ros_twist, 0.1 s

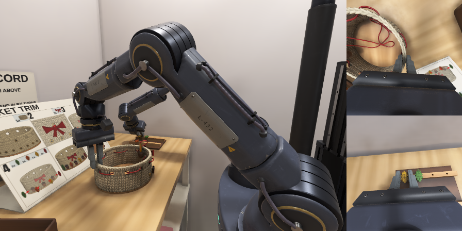R 620 -380 40, 0 -71 -71, -100 0 0, 21. L 568 76 85, 0 0 -100, 56 83 0, 11. Base. Camera 213 520 347, 22 -95 -20, -97 -23 1

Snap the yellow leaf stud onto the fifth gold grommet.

right_twist: {linear: {x: -0.001, y: -0.004, z: 0.033}, angular: {x: 0.00, y: 0.00, z: 0.00}}
right_gripper: {position: 0.000}
left_twist: {linear: {x: 0.000, y: 0.000, z: 0.000}, angular: {x: 0.00, y: 0.00, z: 0.00}}
left_gripper: {position: 0.000}
cmd_vel: {linear: {x: 0.000, y: 0.000}, angular: {z: 0.00}}
